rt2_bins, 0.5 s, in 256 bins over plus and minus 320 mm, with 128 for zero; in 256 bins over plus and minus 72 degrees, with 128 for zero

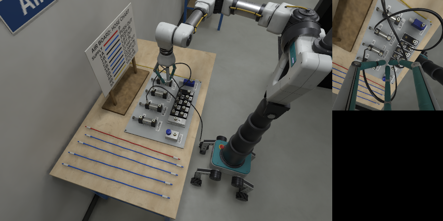R 539 17 1092, 0 0 -100, -100 4 0, 8, tips 0 -13 197, 9 4 196, -8 5 196. Base. Camera 327 669 1841, 18 -53 -83, -95 -30 -1

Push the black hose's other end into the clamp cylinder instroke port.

0 91 122 138 128 128 86 204 128 126 128 130 129 128 126 129 128 128 128 128
